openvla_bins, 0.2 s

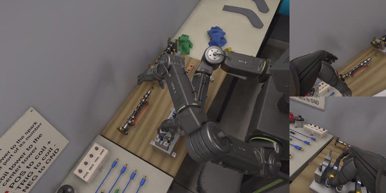R 100 197 1046, -12 80 58, -85 -39 36, 39, tips 13 3 105, 13 72 105, 6 37 53, -8 34 48, -18 35 43. L 33 -58 918, 10 55 83, 88 33 -33, 81, tips 13 10 103, 18 -89 104, 3 -90 105, -11 -90 102, -24 -88 86. Base. Camera 1108, -10 -55 -83

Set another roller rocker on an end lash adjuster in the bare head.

128 129 129 128 128 128 77 128 128 128 128 128 128 128 128 128 128 128 128 128 128 128 128 128 128 128 128 128 255 128 128 128 128 128 128 128 128 128 128 128 128 128 128 128 128 128 128
